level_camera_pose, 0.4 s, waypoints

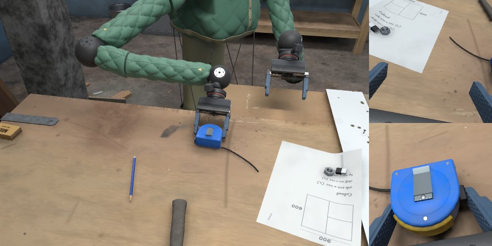R 78 707 847, -19 58 -79, -97 0 23, 88. L 335 602 922, -19 52 -83, -97 2 24, 110. Camera 732, -1 62 79, 100 1 0
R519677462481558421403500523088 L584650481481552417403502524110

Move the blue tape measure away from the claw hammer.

R519678462481557420403500523082 L577654475482556419403500522110
